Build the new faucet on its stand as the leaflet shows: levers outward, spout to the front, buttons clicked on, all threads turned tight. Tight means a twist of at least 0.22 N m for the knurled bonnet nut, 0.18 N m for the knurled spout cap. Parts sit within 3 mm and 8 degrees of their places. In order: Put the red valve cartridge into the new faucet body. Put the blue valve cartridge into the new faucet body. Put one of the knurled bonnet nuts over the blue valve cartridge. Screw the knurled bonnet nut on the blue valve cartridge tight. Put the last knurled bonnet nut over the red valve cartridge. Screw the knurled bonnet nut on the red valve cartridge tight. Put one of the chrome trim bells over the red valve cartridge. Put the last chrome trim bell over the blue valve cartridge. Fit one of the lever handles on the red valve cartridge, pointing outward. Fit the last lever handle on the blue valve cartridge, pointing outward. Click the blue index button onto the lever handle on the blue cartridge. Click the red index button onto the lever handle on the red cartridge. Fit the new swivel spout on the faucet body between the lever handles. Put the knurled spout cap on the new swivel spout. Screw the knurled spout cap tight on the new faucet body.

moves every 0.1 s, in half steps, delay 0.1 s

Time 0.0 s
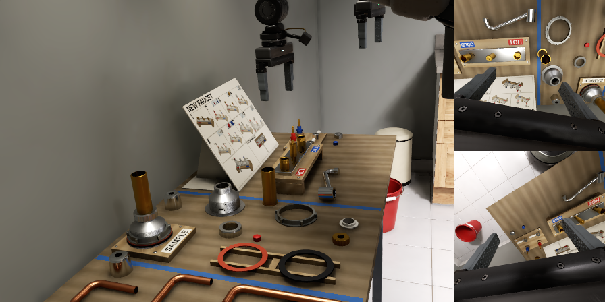C519 R607546596500600500438500422110e666458600 L529566541500600500438500422110e525484481

hold
B500500496
B500500487
B500500474
R504500502 B500500460
L506498503 B500500448
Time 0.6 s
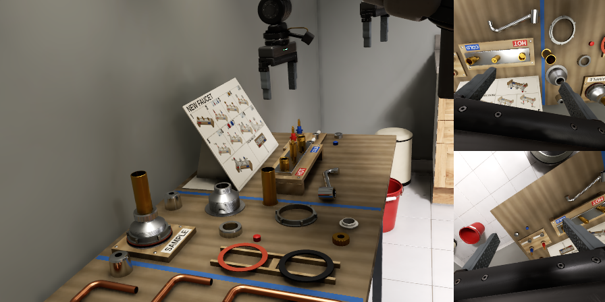C519 R615546598501600500433500426110e675458599 L534566548500600500433500426110e527484489

L507498504 B500500438
R506500500 B500500430
B500500424
L501500498 B500500422
R501498498 B500500421
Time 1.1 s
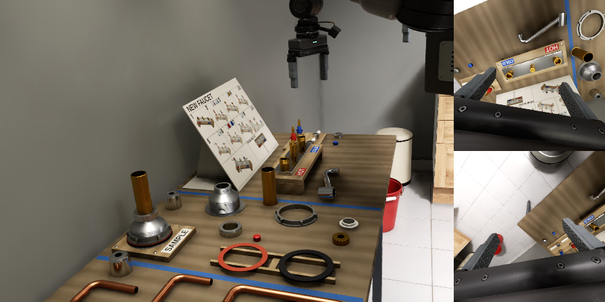C519 R653546601500600500416500445110e710458586 L561566574500600500417500445110e539484518

B500500422
B500500426
B500500433
B500500441
B500500452
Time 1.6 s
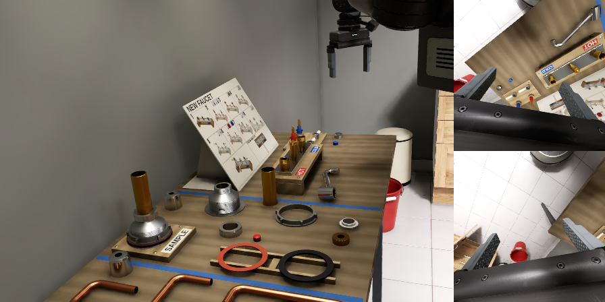C519 R687546596500600500406500466110e736458569 L592566590500600500406500466110e555484539

R496500499 B500500465
R494500500 L494500499 B500500477
B501500490
R493498503 L494500501 B507500498
B518500501
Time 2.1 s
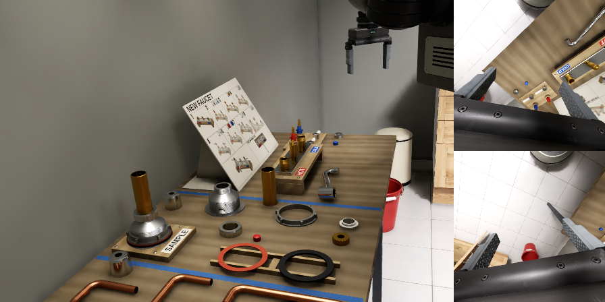C519 R699546591500600500403500475110e748458559 L604565595500600500403500475110e565484550

L495502503 B532500501
B544500500
B553500500
R498506510 B558500500
B562500500
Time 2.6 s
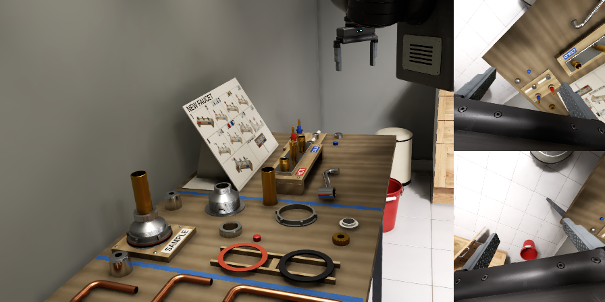C519 R693547615500600500403500475110e742458582 L597566618500600500403500475110e558484572

B561500500
B558500499
L500498498 B551500499
B541500500
B530500500
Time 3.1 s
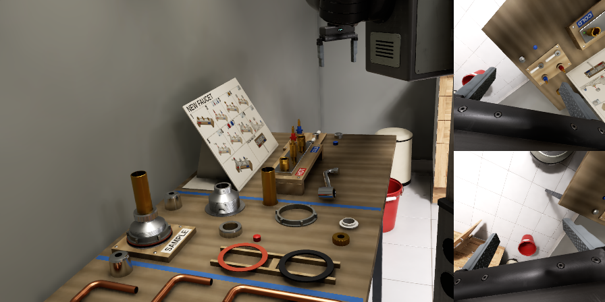C519 R686547640500600499403500475110e736458605 L591566643500600499403500475110e553484596

B517500500
B505500502
B500500509
B499500518
B499500528
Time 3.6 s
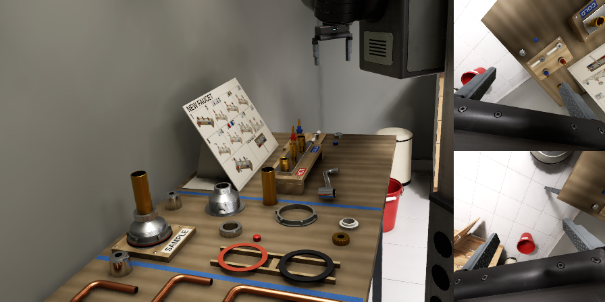C519 R682546646500600500404500473110e732458615 L587565647500600500404500473110e549484602

R494502507 L493504504 B500500538
R494502507 B501500547
B500500555
R497498497 B500500561
B500500568
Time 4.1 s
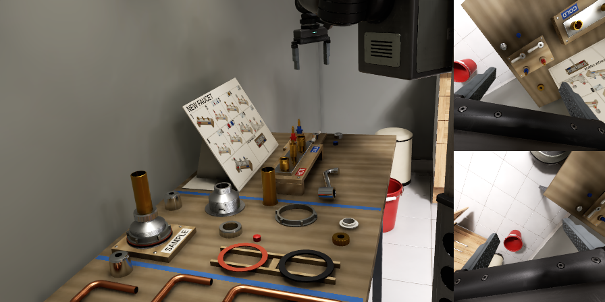C519 R657547654500600500410500457110e712458631 L563566638500600500410500457110e534484586

L499498497 B500500574
R497500501 B500500578
B500500581
L498500499 B500500584
R498498496 B500500585
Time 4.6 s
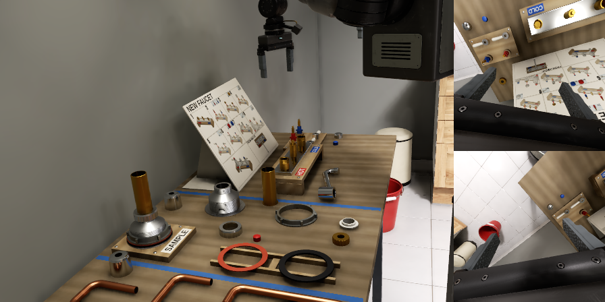C519 R616547656500600500426500433110e675458649 L530566614500600500426500433110e517484555

B500500585
B500500584
B500500581
B500500578
B500500573
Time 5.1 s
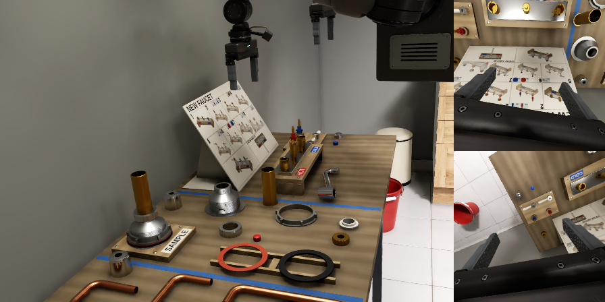C519 R578546646500600500446500416110e640458656 L506566583500600500446500416110e509484526

B500500567
B500500560
R503500501 B500500553
R504500503 B500500545
R503500503 B500500535
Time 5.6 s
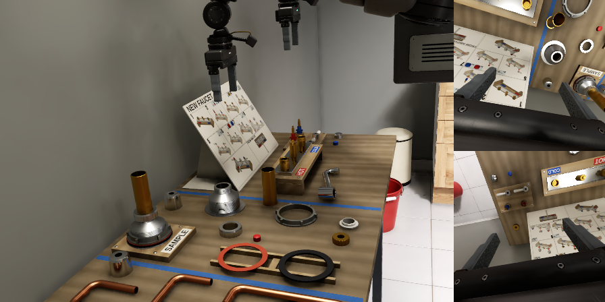C519 R547546629500600500468500405110e602458653 L493566551500600500468500405110e510484494

L501500504 B500500526
B500500517
R505500502 L504500505
hold
hold
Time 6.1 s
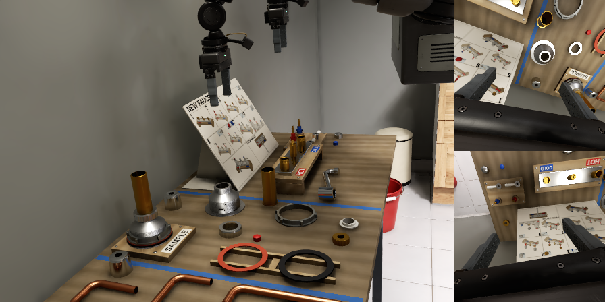C519 R542546625500600500473500404110e594458651 L491566544500600500473500404110e511484488

hold
hold
hold
hold
R501498502
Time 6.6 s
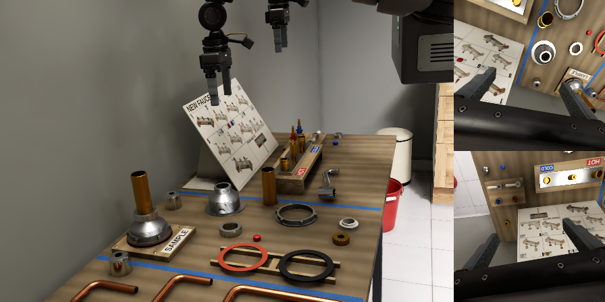C519 R542546625500600500473500404110e595458652 L492566544500600500473500404110e511484488

R503498508501502502500
R505496515503504501500
R510494524503504503500
R513490532503506503500e527490506
R515488539504508505500e536486507
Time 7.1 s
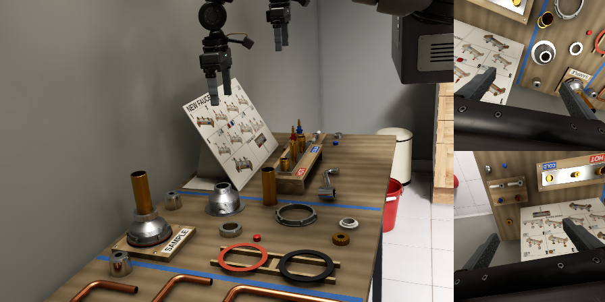C519 R543545630499600502470501405110e599458653 L491566544500600500473500404110e511484488

R520486548506510504500e540484506
R524486553506512506500e548490511
R530486560504514507500e554490512
R535488562504516507500e561492513
R541488567504516507500e568496513
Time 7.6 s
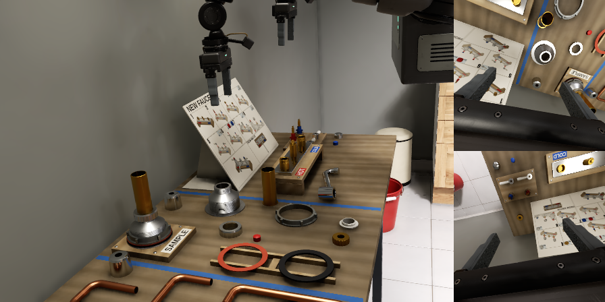C519 R549542642494600506460503408110e611455656 L492566544500600500473500404110e511484488

R545490567505518509500e572500514
R549494566503518509500e576504515
R553500565501518508500e579510516
R557506563499518509500e582518517
R559512558499518509500e583524517
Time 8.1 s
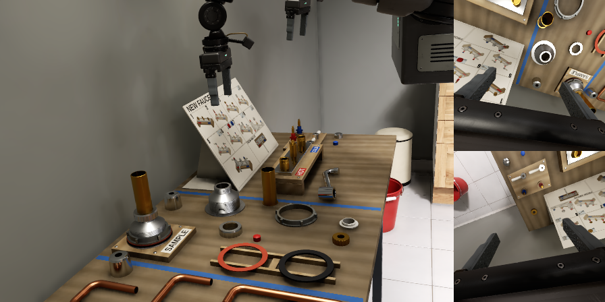C519 R561541658488599508447500415110e629457659 L492566544500600500473500404110e511484488

R561520549497518509500e583532517
R557530540495516510500e579542516
R554538530492514509500e577550517
R547546522490512509500e569558517
R542554511488512508500e561566518
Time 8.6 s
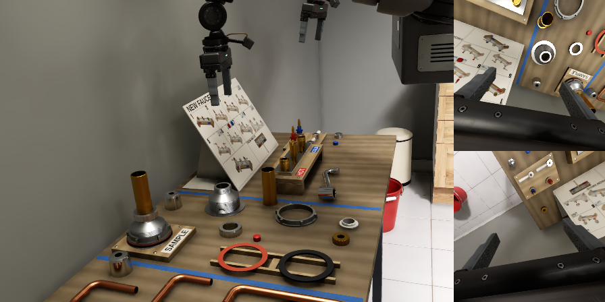C519 R575549667480598505437491423110e648467664 L492566544500600500473500404110e511484488

R534562499484514508500
R525568486479514507500e542582518
R515570474477514506500e529586518
R504570461474510504500e516588518
R493570452473506502500e502588518
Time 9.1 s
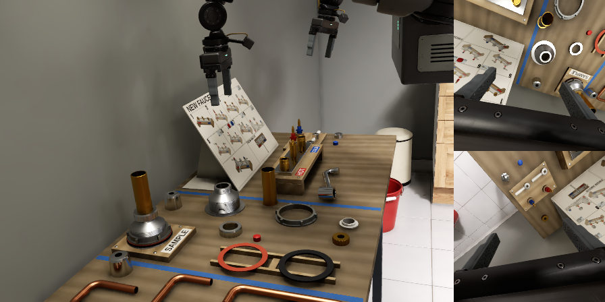C519 R580565664474596490430475433110e658487668 L492566544500600500473500404110e511484488

R481566443475502502500e489590518
R470562436477498501500e472588518
R462554430479494501500e459578516
R457548426481490500500e447568513
R454540425485486499500e439560514
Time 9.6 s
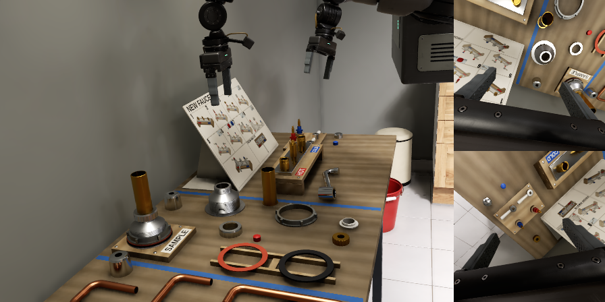C519 R573579649474592472432462437110e651506672 L492566544500600500473500404110e511484488

R452532425489484497500e430546511 Le501498502
R453524429491482497500e425536508
R454518431494482496500e416524507
R456512437498480494500e413510504
R459506446503480495500e416496500
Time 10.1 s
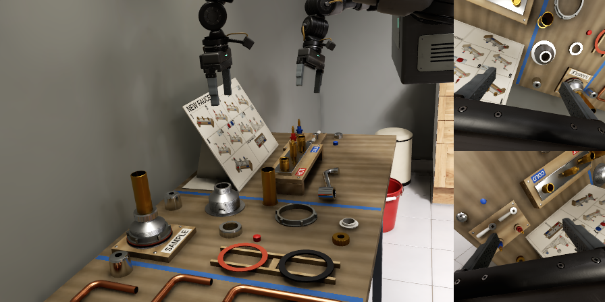C519 R562585632482591463441460430110e633514674 L492566545500600500473500404110e511484488

R464500455507480496500e417488498
R469496464509480495500e421478497
R472494473511482494500e426470493
R475490483513484496500e432462491 Le501500502
R478486490517484494500e434456490
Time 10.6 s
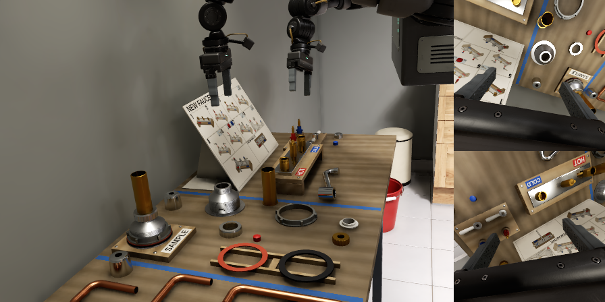C519 R554584625491594467451467419110e615508672 L492565544500600500473500404110e511484488

R483486499520486496500e443452487
R483484506520488496500e446450484
R487482511520490496500e458448487
R489478516518492496500e460448482
R490480520518494496500e467450483
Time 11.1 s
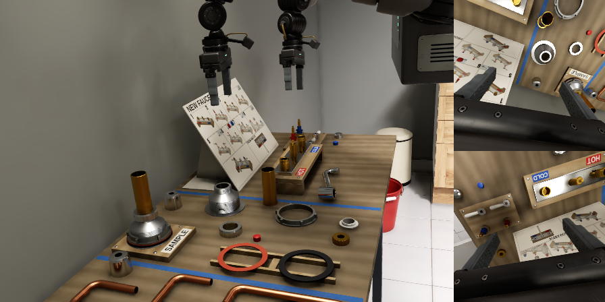C519 R550580626497598482458482411110e603497669 L492566544500600500473500404110e511484488

R490478522518494496500e472454484
R492480521516496499500e478458484
R494480521516496499500e483460487
R496482518514498498500e485464488
R497484516512498498500e488470489
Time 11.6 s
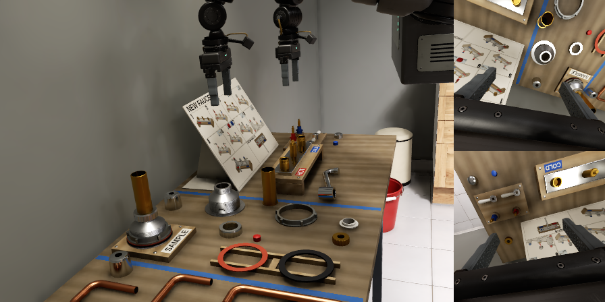C519 R549576631500600495461495408110e598487665 L492566544500600500473500404110e511484488

R498486513508498499500e492474490
R499490511506498500500
R500494506504500499500
hold
hold
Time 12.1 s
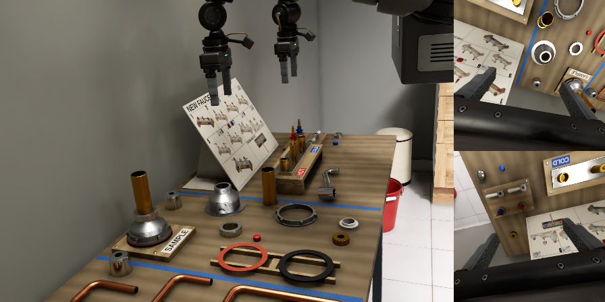C519 R548573634500600500462500408110e596483664 L492566544500600500473500404110e511484488

hold
R499516504500500500460 L505498484500504500500e496490482
R501534510500500500460 L509498463500510500500e492478463
R502564520500500500460 L515496432500516500500e489456430
R504586524501500502460 L522496406500522500500e486458406
R504606530501500502460e498574513 L527494386500528500500e484466381
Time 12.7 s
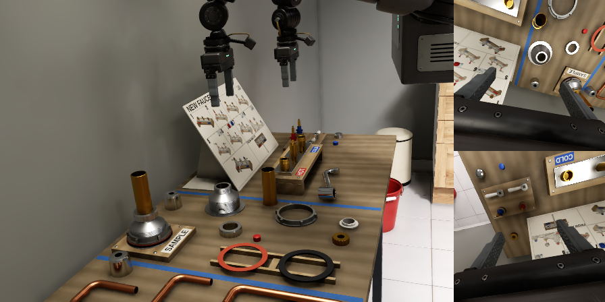C519 R548579635500600500462500408084e596486664 L493565539500600500468500405110e510480482

R504610530503500501460e499580511 L533496375500532500500e485478372
R503598528502500499471e501578510 L533494369499534498500e493482370
R501578523e502562506 L533494369499534498500e502484371
R501552515501500502500 L532494367499534498500e509486368
R502534506 L532494367500534500500
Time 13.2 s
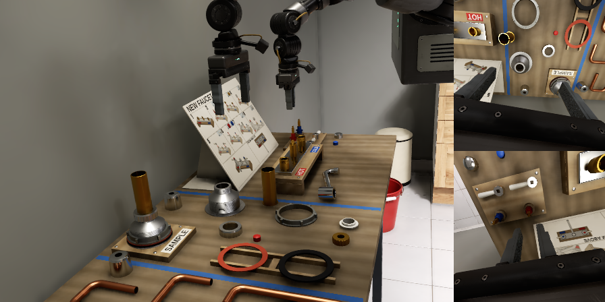C519 R549604643501600500462501408026e595505667 L501564507500600500443500418110e508473446

R502520499 L534494367500534500500
R501512497 L532494367499532498500
L531494372499532498500
R500502500 L529494379497530499500e546504384
L526496399498526501500e546502403
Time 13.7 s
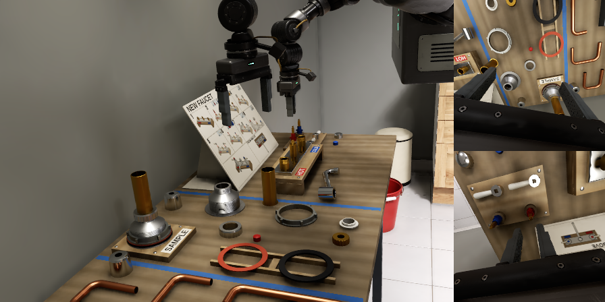C519 R549608643500600501462500408026e595507666 L508563476500600501423501436110e516474415

L520496420498520501500
L513498445500514500500
L509498463499510498500
R498500501 L504500480
L502498487498504501500
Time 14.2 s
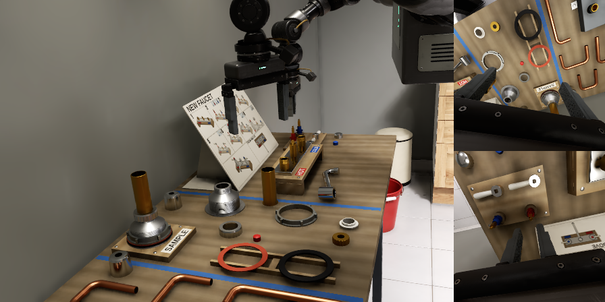C519 R549608643500600501462500408026e595507667 L512562460500600501415501448110e523475402

hold
hold
hold
hold
R501514496
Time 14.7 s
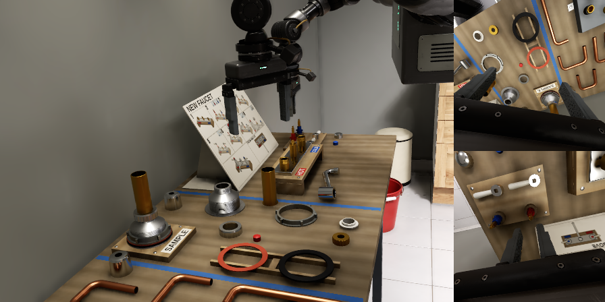C519 R549608643500600501462500408026e595507666 L512562459500600500414500449110e524475402

R502528493500498500500
R504544492
R503550495
R501554497
R502552499
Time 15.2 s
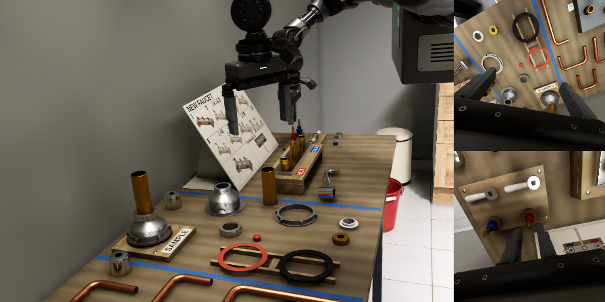C519 R549616642500600501463501407026e593511666 L512562459500600500414500449110e524475402

R500540500
R500530500
R500518500
R500512500
hold
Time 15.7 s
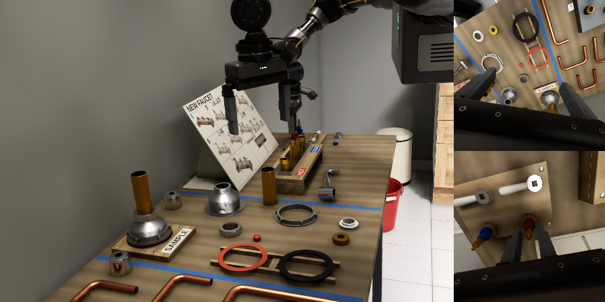C519 R549625642500600501462500407026e592517664 L512562459500600500414500449110e524475402

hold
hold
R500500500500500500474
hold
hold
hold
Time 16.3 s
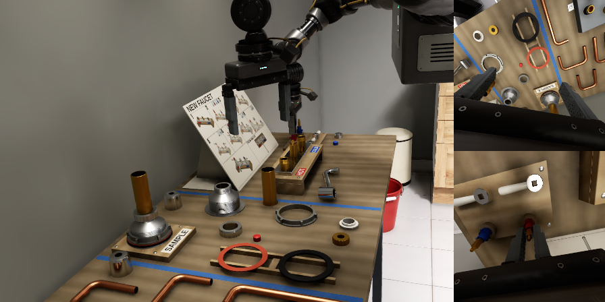C519 R549625642500600501463500407008e591517664 L512562459500600500414500449110e524475402

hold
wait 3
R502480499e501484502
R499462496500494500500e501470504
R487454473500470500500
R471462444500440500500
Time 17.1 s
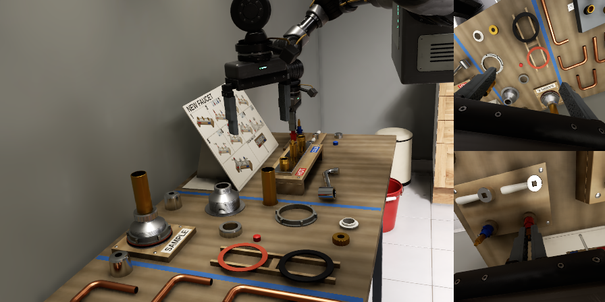C519 R549620640499600500469500405008e591513664 L513562459500600500414500449110e524475402

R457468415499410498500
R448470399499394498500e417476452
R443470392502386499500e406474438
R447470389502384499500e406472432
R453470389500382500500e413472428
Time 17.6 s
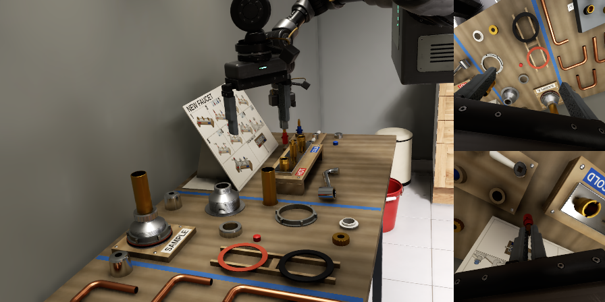C519 R537612618500600501550501413007e572507653 L512562459500600500414500449110e524475402

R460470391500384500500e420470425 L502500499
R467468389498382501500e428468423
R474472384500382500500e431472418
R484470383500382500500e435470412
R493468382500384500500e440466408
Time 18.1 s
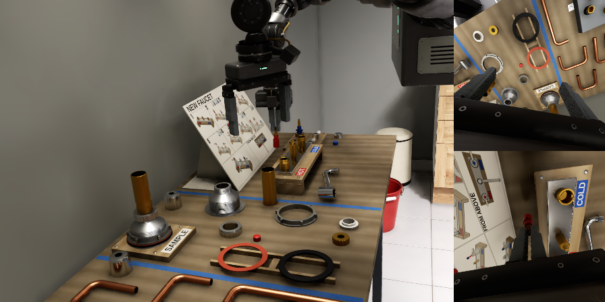C519 R530606594500600500598500482007e558502638 L512562459500600500414500449110e524476402

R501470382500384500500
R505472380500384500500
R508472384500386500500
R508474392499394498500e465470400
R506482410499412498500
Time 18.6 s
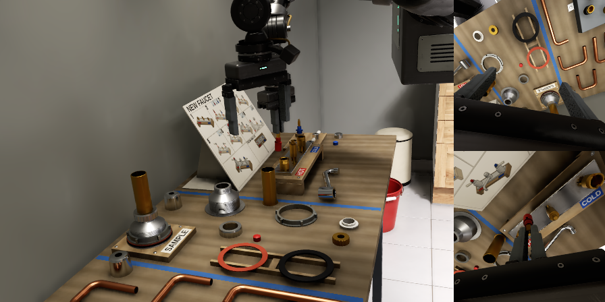C519 R531599563500600500566500576007e543493611 L512562459500600500414500449110e524475402

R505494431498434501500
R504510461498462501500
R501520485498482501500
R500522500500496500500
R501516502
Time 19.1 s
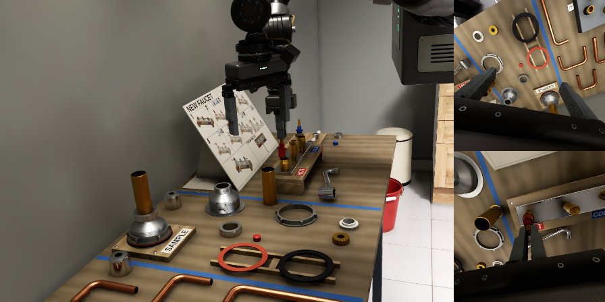C519 R531601554500600500538500592007e540494602 L512562459500600500414500449110e524475402

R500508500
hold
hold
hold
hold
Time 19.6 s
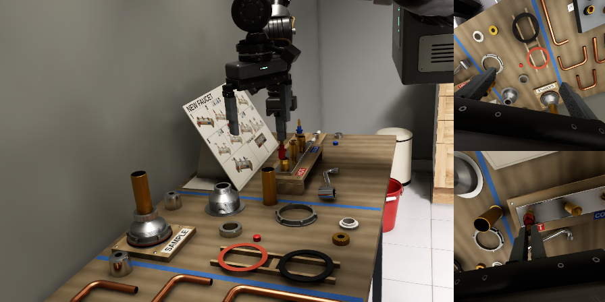C519 R531601553500600500538500592007e540494602 L513562459500600500414500449110e524475402

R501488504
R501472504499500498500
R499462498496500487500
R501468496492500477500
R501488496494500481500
